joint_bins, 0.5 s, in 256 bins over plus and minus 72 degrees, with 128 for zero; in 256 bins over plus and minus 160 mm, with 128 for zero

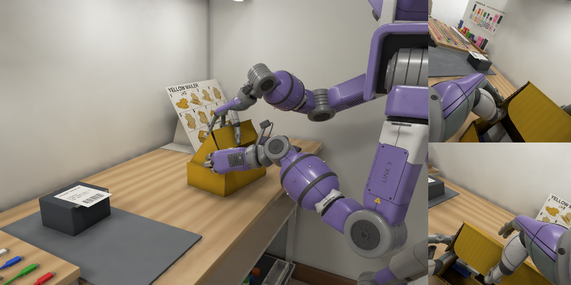R joints 87 15 -58 98 28 -93 66, 571 29 927, 0 14 -99, 100 -5 0, 87, tips 15 -5 124, 23 97 126, 6 97 125, -10 40 66. L joints 29 13 -21 120 -27 -55 114, 558 127 884, 78 -48 -40, -53 -85 1, 1, tips 14 -36 125, 24 -52 126, 6 -51 126, -10 -43 56. Torso joints 397. Base. Camera 84 930 1214, 48 -83 -28, -86 -50 0

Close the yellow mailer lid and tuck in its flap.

128 128 128 128 128 128 128 185 128 129 128 128 128 128 128 128 128 128 128 128 128 128 128 128 128 128 128 49 129 137 128 128 115 127 128 117 128 128 129 131 128 128 128 128
